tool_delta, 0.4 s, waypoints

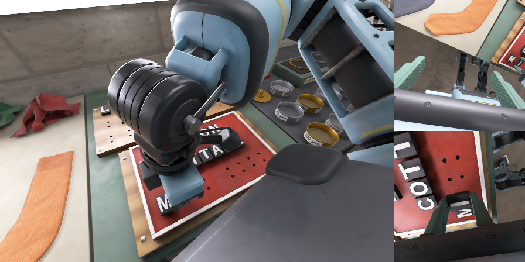R -36 305 121, 0 100 0, 45 0 -89, 37. L -303 37 -31, 0 100 0, 79 0 61, 110. Base. Head -38 48. Camera 1171, 0 74 67, 100 0 0

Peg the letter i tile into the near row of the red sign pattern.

R499502504500500500463 L500500500 B500500500
